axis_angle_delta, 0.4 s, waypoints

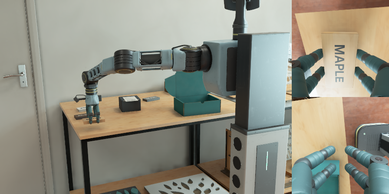R 415 -237 140, 0 0 -100, -100 7 0, 15, tips 19 -16 131, 19 16 131, -19 16 131, -19 -16 131. L 445 599 53, 0 0 -100, 100 -3 0, 49, tips 18 31 130, 19 -34 131, -19 -34 131, -19 31 131. Base. Camera -1174 869 545, 92 -32 -23, -33 -94 -3

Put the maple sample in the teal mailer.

right position: 0.0 0.0 0.0; rotation: 0.81 -0.59 0.01 0.1; gripper: 1.6; thumb: 0.0 0.0 0.0; index: 0.0 0.0 0.0; middle: 0.0 0.1 0.1; ring: 0.0 0.0 0.0
left position: 0.4 -16.1 3.8; rotation: 0.04 -0.07 -1.00 0.5; gripper: 3.4; thumb: 0.0 -2.2 -0.6; index: 0.0 3.4 -1.1; middle: 0.0 3.4 -1.1; ring: 0.0 -3.2 -1.1
base: 0.0 0.0 0.0
